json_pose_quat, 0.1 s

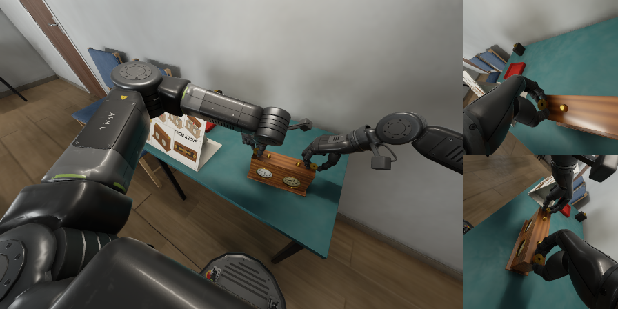R 481 -94 922, -1 0 -100, 16 99 0, 17, tips 15 31 124, 24 62 126, 6 63 125, -10 43 56, -22 41 51. L 480 102 921, 0 -1 -100, -83 -55 0, 18, tips 16 -30 124, 24 -63 125, 6 -63 125, -11 -43 56, -22 -42 51. Base. Camera 101 30 1345, 59 27 -76, 39 -92 -3
{"right": {"position": [0.481, -0.094, 0.922], "rotation": [0.004, -0.081, -0.997, 0.000], "gripper": 0.017, "thumb": [0.015, 0.031, 0.124], "index": [0.024, 0.062, 0.126], "middle": [0.006, 0.063, 0.125], "ring": [-0.010, 0.043, 0.056], "little": [-0.022, 0.041, 0.051]}, "left": {"position": [0.480, 0.102, 0.921], "rotation": [0.002, 0.881, -0.474, 0.003], "gripper": 0.018, "thumb": [0.016, -0.030, 0.124], "index": [0.024, -0.063, 0.125], "middle": [0.006, -0.063, 0.125], "ring": [-0.011, -0.043, 0.056], "little": [-0.022, -0.042, 0.051]}, "base": [0.000, 0.000, 0.000]}

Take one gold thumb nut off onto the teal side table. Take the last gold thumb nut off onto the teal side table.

{"right": {"position": [0.481, -0.094, 0.921], "rotation": [0.004, 0.106, -0.994, 0.000], "gripper": 0.003, "thumb": [0.016, 0.050, 0.118], "index": [0.022, 0.052, 0.122], "middle": [0.006, 0.054, 0.121], "ring": [-0.010, 0.042, 0.056], "little": [-0.021, 0.041, 0.051]}, "left": {"position": [0.480, 0.103, 0.921], "rotation": [-0.001, 0.952, -0.307, -0.002], "gripper": 0.002, "thumb": [0.015, -0.047, 0.119], "index": [0.023, -0.055, 0.123], "middle": [0.006, -0.054, 0.122], "little": [-0.021, -0.042, 0.051]}}
